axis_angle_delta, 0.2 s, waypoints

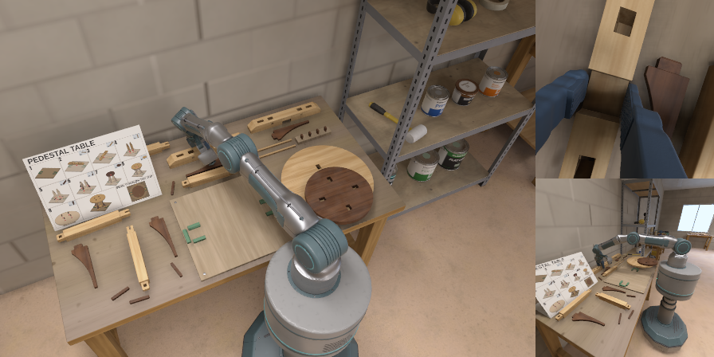R 777 82 764, 0 -35 -94, -100 0 -1, 44. Base. Camera -486 450 2247, 55 -28 -79, -43 -90 2

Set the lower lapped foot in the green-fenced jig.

position: -0.3 0.0 2.4; rotation: -0.15 0.34 0.93 0.1; gripper: 3.4
base: 0.0 0.0 0.0
